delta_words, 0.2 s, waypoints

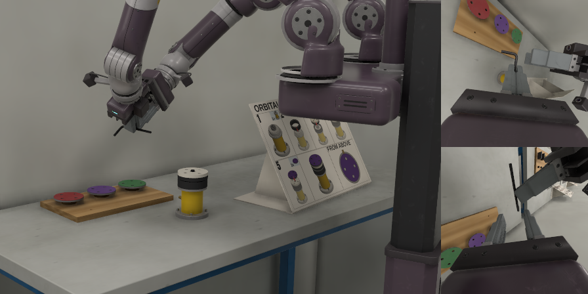R -201 317 1738, -50 62 -61, -37 -79 -50, 40. L -199 322 1680, -1 70 71, 50 -62 61, 5. Base. Camera 1423, 1 22 98, 100 -3 0

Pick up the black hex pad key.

R left 7 down 3 near 9 close 16 L right 0 tipaway 0 close 5 B500500500
